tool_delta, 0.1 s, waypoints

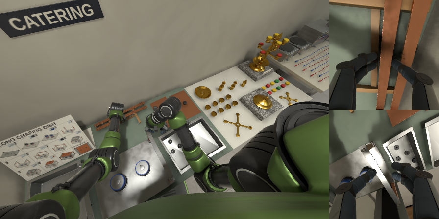R -41 662 276, 3 100 1, 99 -3 13, 31, tips 0 -25 145, 12 24 147, -12 24 146. L -332 906 496, 0 100 0, -51 0 86, 29, tips 0 23 145, 12 -23 147, -12 -23 147. Base. Camera 930, 0 85 53, 100 0 0

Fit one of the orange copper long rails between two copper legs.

R499500500500500499501t500500500i500500500m500500500 L500500501500500499497t500502501i500505500m500505500 B500500500
